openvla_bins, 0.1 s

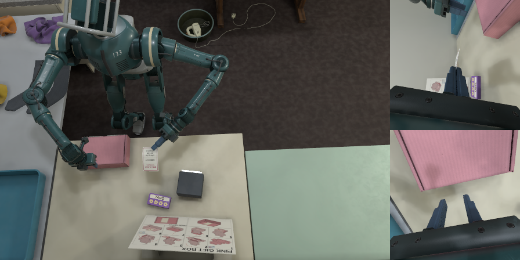R -501 172 1445, 7 37 93, 100 -8 -5, 36. L -188 82 1394, -71 71 0, 22 22 95, 0. Base. Camera 1512, -5 -37 -93

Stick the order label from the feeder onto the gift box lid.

128 128 128 128 128 128 83 124 127 129 128 128 128 0 128 128 128
